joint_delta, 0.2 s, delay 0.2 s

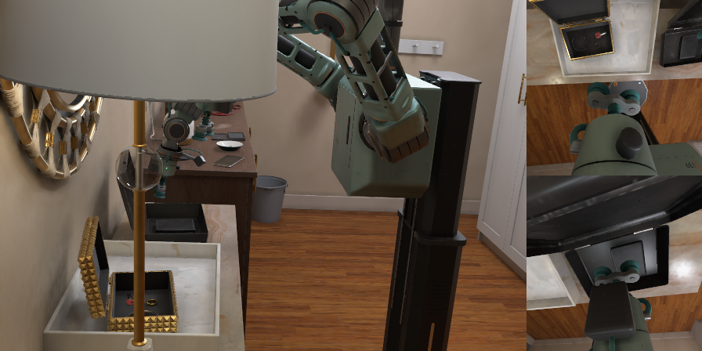R joints 126 -4 10 98 6 -15 1, 597 -161 123, 22 3 -97, 10 -100 -1, 40. L joints 148 36 54 115 66 -35 150, 474 221 376, 14 -7 -99, -28 -96 2, 40. Torso joints 706. Camera 448 1492 659, -8 -96 -27, -100 7 6

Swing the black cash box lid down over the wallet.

R580473530504517585535500 L497506465500476546328500
